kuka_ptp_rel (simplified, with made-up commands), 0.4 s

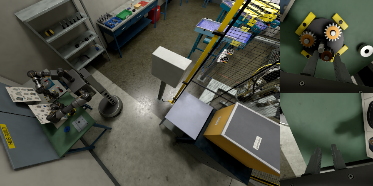R joints 111 39 -118 125 -69 5 79, 435 -270 976, 0 0 -100, 100 6 0, 24. L joints 96 -1 -111 107 -69 0 140, 416 11 903, 0 0 -100, -83 -56 0, 35. Torso joints 761. Base. Camera -129 1108 2245, -25 -35 -90, -69 71 -9

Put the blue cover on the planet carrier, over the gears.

R: PTP_REL {A1 0.03, A2 -0.04, A3 0.03, A4 0.13, A5 -0.02, A6 -0.03, A7 0.17}
L: PTP_REL {A1 3.94, A2 1.72, A3 2.94, A4 1.77, A5 -1.83, A6 4.07, A7 -0.22}
